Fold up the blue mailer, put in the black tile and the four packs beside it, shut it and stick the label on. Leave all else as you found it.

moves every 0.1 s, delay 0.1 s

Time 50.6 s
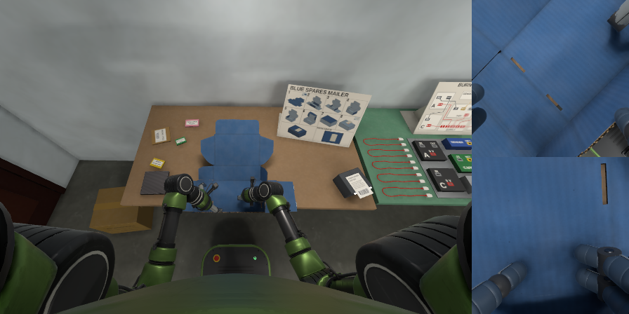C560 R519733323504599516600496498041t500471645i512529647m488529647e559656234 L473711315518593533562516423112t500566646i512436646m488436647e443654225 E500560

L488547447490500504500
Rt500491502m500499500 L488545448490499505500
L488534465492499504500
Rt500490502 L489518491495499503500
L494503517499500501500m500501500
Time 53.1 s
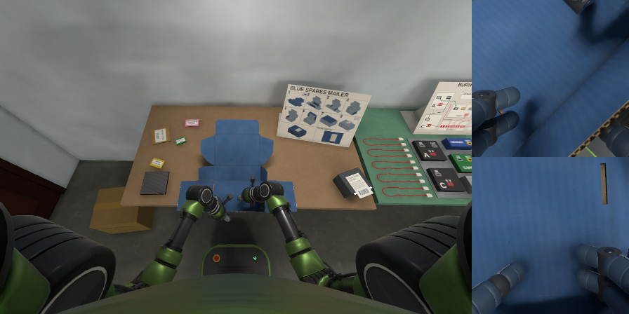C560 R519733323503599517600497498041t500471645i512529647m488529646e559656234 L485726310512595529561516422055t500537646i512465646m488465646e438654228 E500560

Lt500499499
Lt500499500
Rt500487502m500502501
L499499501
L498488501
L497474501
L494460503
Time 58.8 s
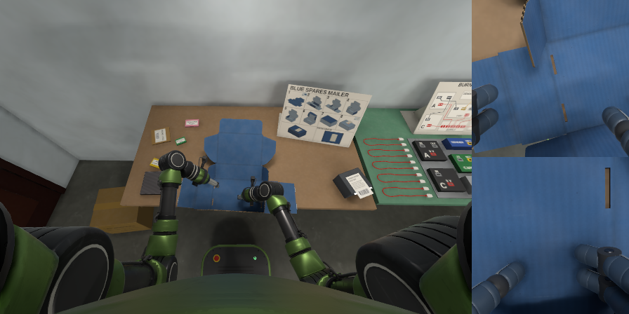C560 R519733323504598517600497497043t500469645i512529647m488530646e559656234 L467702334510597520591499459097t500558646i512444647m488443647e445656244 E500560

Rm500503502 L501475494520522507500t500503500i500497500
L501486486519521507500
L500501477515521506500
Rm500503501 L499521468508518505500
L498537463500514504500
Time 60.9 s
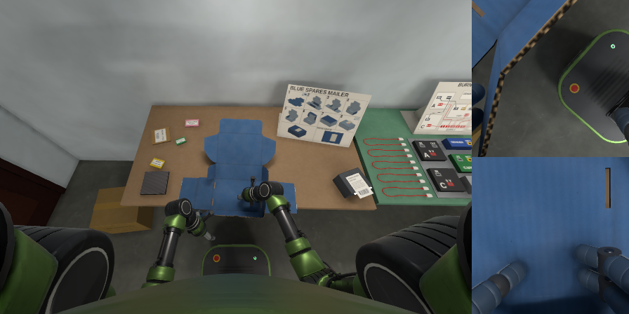C560 R519733324504598517600497497042t500470646i512529647m488530647e559656234 L465734292513598517558507419113t500565646i512436647m488435646e443651215 E500560

L471499505
L468498504
Rm500501500 L472499498m500501500
L479499492m500499500
L488499491
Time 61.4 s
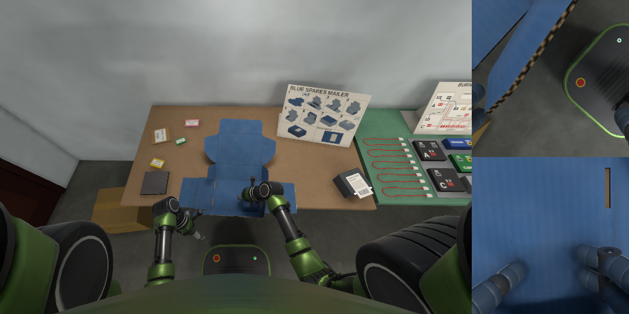C560 R519733324504598517600497497042t500470646i512529647m488530647e559656234 L453733292513598517558507419112t500565646i512436647m488437647e450651217 E500560

Rt500487501m500500501
Rm500500501
hold
hold
Rm500500501 L501503493496499507500
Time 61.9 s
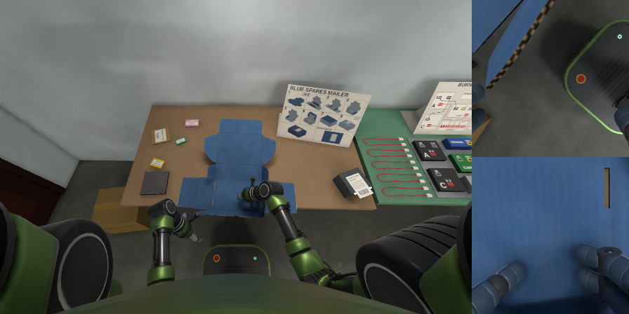C560 R519733324504598517600496497043t500469645i512529647m488529647e559656234 L451733291513598517558507419112t500565646i512436647m488436647e452651216 E500560

Rt500488502 L504504486494498512500
L515504484495498511500
L527503490
Rm500501500 L533501499500500500500
Rt500489502m500501500 L532500507501501496500
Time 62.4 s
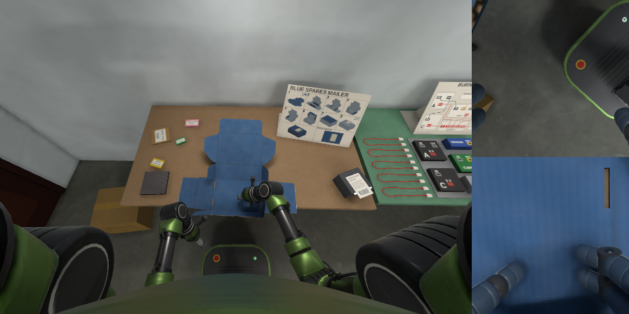C560 R519733324504598517600496497043t500469645i512529647m488529647e559656234 L457734286500599512559510420112t500565646i512436647m488436647e445650212 E500560

Rm500500501 L521499518503502493500
Rm500500501 L510497527504502491500
L501495533504501491500
Rt500489503 L498493535503501494500
L501491534504501497500
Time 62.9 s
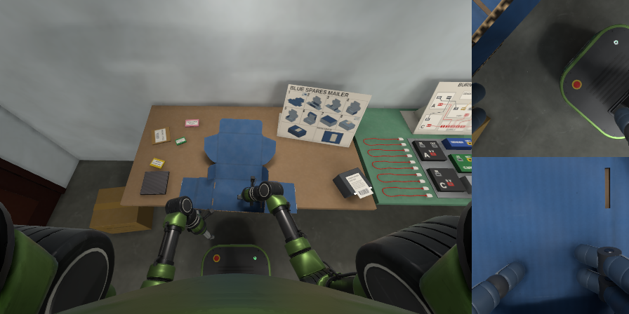C560 R519733324504598517600497497043t500469645i512529647m488530646e559656234 L464733295511598517558507419112t500565646i512437647m488436647e443651217 E500560

L507489533505501499500
Rm500499500 L517486530507500499500i500498499
L525484528508500499500t500496500i500502500m500503500
L533485524507500499500t500488500i500510500m500511500
L538488520505500500500i500511500
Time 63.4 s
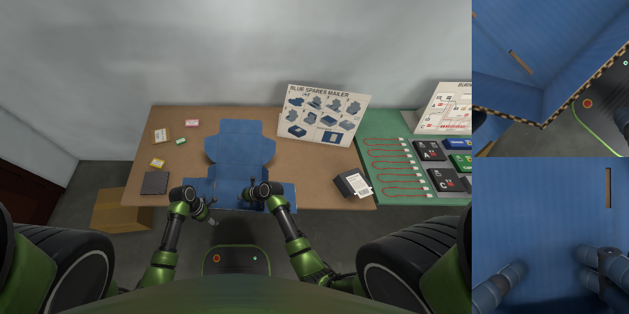C560 R519733324504598517600497497042t500470646i512529647m488530647e559656234 L470727308513596525558514420108t500563646i512438647m488438647e443654224 E500560

Rt500488502m500498500 L538495514t500489500i500511500m500510500
L534501507t500489500i500496500m500511500
L522503503t500489500m500511500
L510500501t500489500m500511500
Rm500498500 L501489500t500501500i500500499m500499500
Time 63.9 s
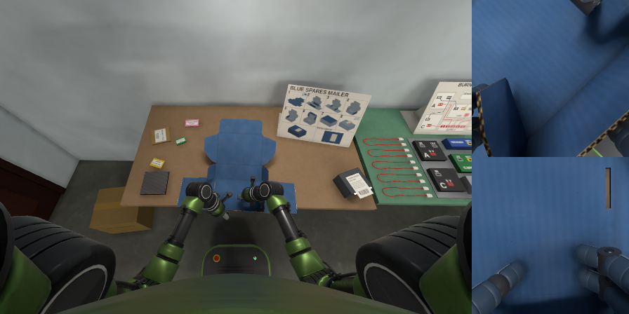C560 R519733324503598517600497497042t500470646i512529647m488530647e559656234 L484725313512595529558517420080t500545646i512442647m488454647e440655231 E500560

L498477500t500497499i500506500m500502499
L495464501t500489498i500513501m500508499
L492457505500499499500t500478496i500519501m500517498
Rm500497500 L487460514498495497500t500480496i500517500m500516498
L481469525496489494500t500477494i500521497m500521496
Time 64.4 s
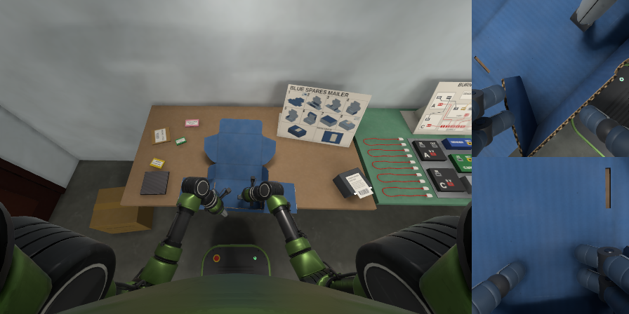C560 R519733324503598517600497497043t500470646i512529647m488530647e559656234 L483712313513595529559516421051t500529643i512456648m488465646e439655229 E500560

L476481535493482491500t500481495i500520496m500519496
R500500501500500500500 L500501500500501500500t500511504i500505500m500497502
Rt500489501 Lt500518506
R499501501
Rt500495500m500501500 Lm500495501
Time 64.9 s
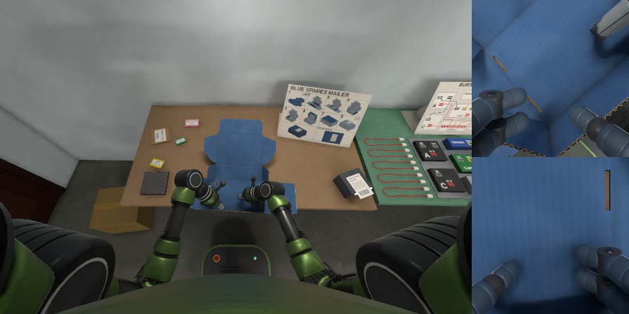C560 R519732323502598517600498497048t500463647i512529647m488527647e559655232 L481708316515595527563512423039t500528645i512471646m488473646e442655230 E500560

Rt500498500
Rt500501500m500502500
Rt500502500
Rt500503500 L492497512497492496500
Rt500500499i500499500m500499500 L474490539491475489500
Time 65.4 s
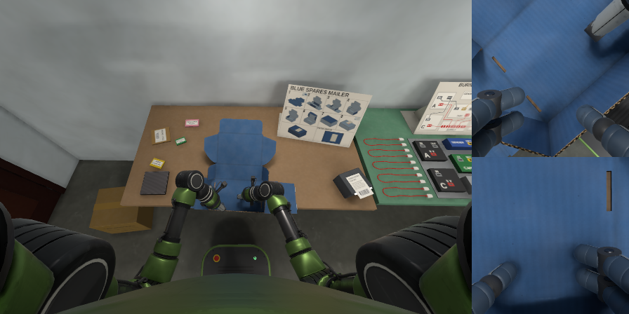C560 R519733323503598518600498497049t500463646i512529647m488529647e559655233 L481708316515595527563512423044t500531645i512470647m488470646e441655230 E500560

Rt500511497i500493498m500492498 L458484563487461482500
Rt500519495i500487497m500486497 L454485566486460481500
Rt500522494i500486496m500485496 L461489555489467483500
Rt500497502i500506502m500507502 L471493540492475487500
Ri500511503m500512503 L479494528494482491500
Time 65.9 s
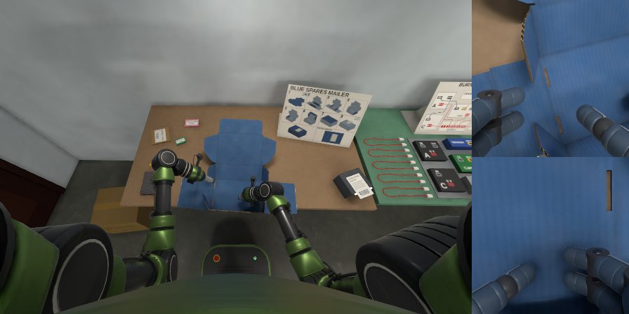C560 R519733323503598517600497497017t500482641i512517644m488516644e559655232 L465703339527594520591482463044t500531645i512470647m488470646e445656247 E500560

L488496515497489495500
Rt500496501i500505500m500508501 L495498506499495498500
Rt500498500m500506501
hold
Rt500498500
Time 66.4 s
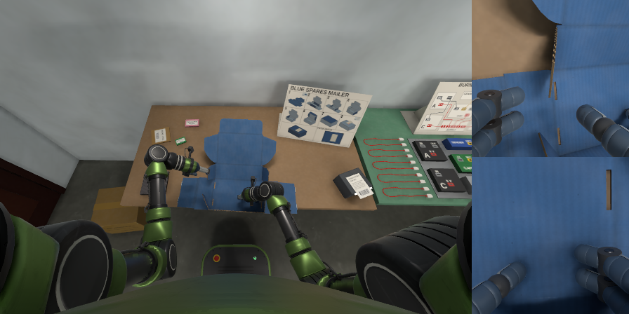C560 R519733323503598517600497497042t500470645i512529646m488529646e559655233 L461702345530593519594475476044t500531645i512470647m488470646e444656254 E500560

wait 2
L501499498
L502499497
hold
Rm500504500 L501499498
hold
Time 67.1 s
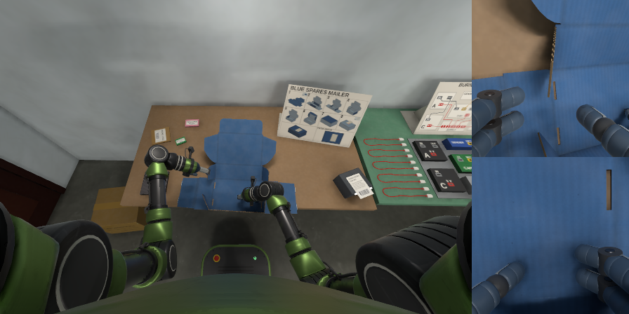C560 R519733323503598517600497497043t500469645i512529646m488529646e559655233 L461702345530593520594475476044t500531645i512470647m488470646e444656253 E500560

hold
Rt500500501m500502501
L501501499t500498500i500502500m500502500
R500505499m500500501 L503508501t500496499i500504499m500503499
R501511499 L507518504500499501500t500498500i500502500m500502500
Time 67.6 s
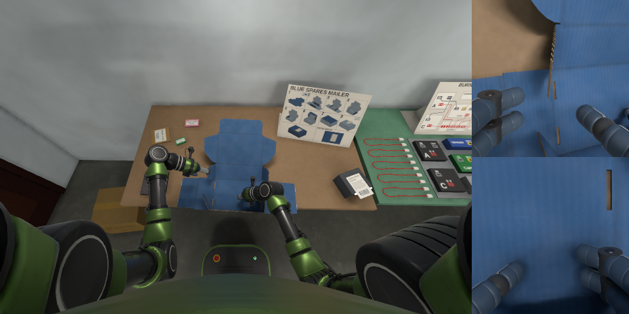C560 R519733323503598517600497497044t500470646i512529646m488531647e559655233 L462702345530593520594475476043t500530645i512471647m488471646e444656253 E500560

R501512499m500499501 L510528507t500495499i500504499m500504499
Rt500499500m500498501 L512534508500499501500t500500501i500500501m500500501
L512533508500499501500
Rm500497501 L510529507
Rm500496501 L508524506
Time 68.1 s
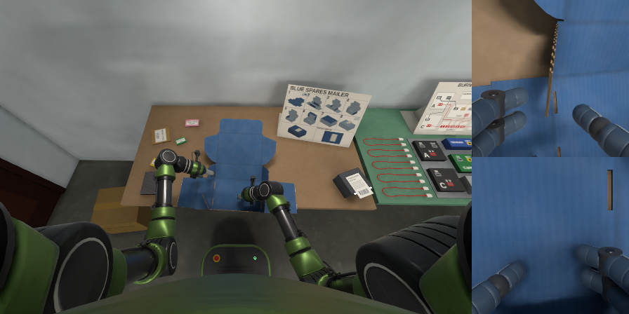C560 R519733324503598517600497497044t500470645i512529646m488532646e559656234 L466715348529594520594476477039t500528646i512472647m488472647e444656256 E500560

L507520505t500496500i500504500m500504500
Rm500495501 L504514504t500495500i500506500m500506500
L502507502t500495500i500506500
Rm500494501 Lt500495500i500506500m500506500
Lt500495500i500506500m500506500
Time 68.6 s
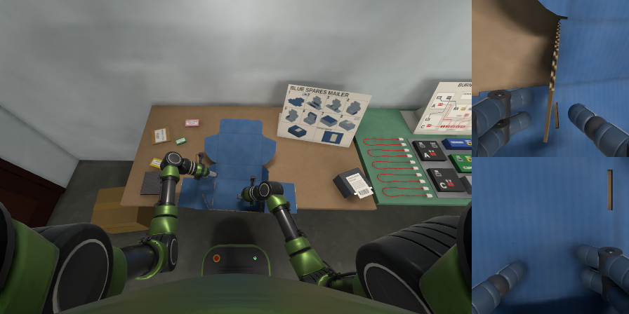C560 R519733324503598517600497497044t500470645i512529646m488532646e559656234 L468721350528594520595476478029t500524646i512478647m488477647e444655259 E500560

Rm500493501 Lt500495500i500506500m500506500
Lt500495500i500506500m500506500
Rt500500501m500492501 Lt500495500i500506500m500506500
Lt500495500i500507500m500506500
Rm500491501 Lt500495500i500507500m500506500
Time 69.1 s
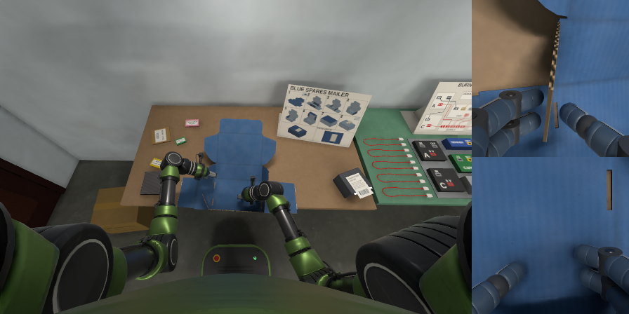C560 R519733324504598517600497497044t500469645i512529646m488532646e559656234 L468721350528594520595476478013t500516646i512487647m488486647e444655259 E500560

Lt500495500i500507500m500506500
Rt500500501 Lt500495500i500506499m500506500
Rm500490501 Lt500494500m500506500
Lt500497499i500504499m500503499
L501500500t500489494i500511495m500509495
Rt500501501m500490500 L504501497502497505500t500481489i500517491m500515492
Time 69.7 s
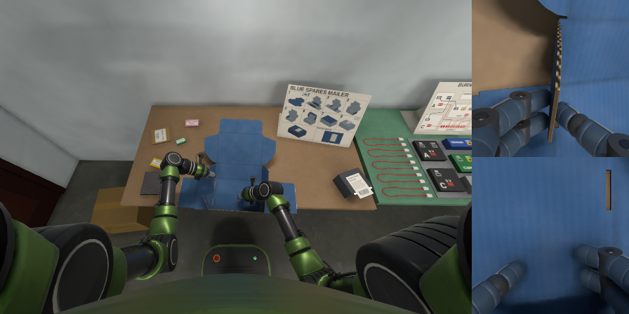C560 R519733324504598517600497497044t500469646i512529646m488531647e559656234 L468721350528594520595476478000t500510646i512493648m488493648e444655259 E500560

L509502493504493511500t500478487i500519490m500517491
Rm500489500 L512502489506488516500i500519490m500517491
Rm500489499 L514503487506486517500
Rm500488499 L515505487506483517500
L515507488506482515500
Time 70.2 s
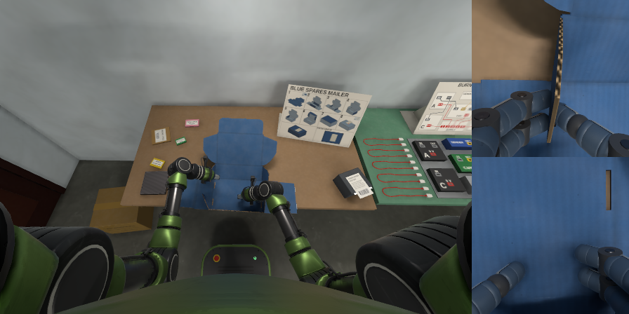C560 R519733324504598517600497497044t500469646i512529646m488531647e559656235 L471722347510595528599493488000t500508645i512495646m488494646e445656249 E500560

Rt500501500m500488499 L515509489507480513500
L514510490507478510500
Rt500502500m500487498 L514511492507477507500
L514511494506477504500
L513511495506478502500
